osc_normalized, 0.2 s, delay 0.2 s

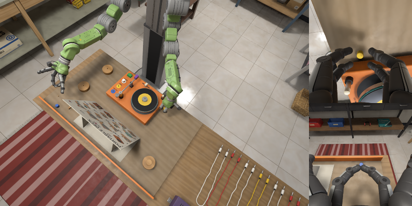R 784 -142 218, 82 1 -58, 2 -100 0, 126, tips 18 -98 131, 18 104 128, -18 7 145, -18 -7 146. L 395 452 78, 0 0 -100, 99 -17 0, 33, tips 19 24 146, 18 -25 147, -18 -25 147, -18 25 147. Base. Camera 873 589 1114, -39 -19 -90, -61 78 10

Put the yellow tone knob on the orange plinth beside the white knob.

[0.000, 0.000, 0.000, 0.000, 0.000, 0.000, -1.00, 0.000, 0.000, 0.000, 0.000, 0.000, 0.000, 0.000, 0.000, 0.000, 0.000, 0.000, 0.000, -0.005, 0.001, -0.105, 0.011, 0.003, -0.014, 0.47, 0.000, 0.000, 0.000, 0.000, 0.000, 0.000, 0.000, 0.000, 0.000, 0.000, 0.000, 0.000, 0.000, 0.000, 0.000]
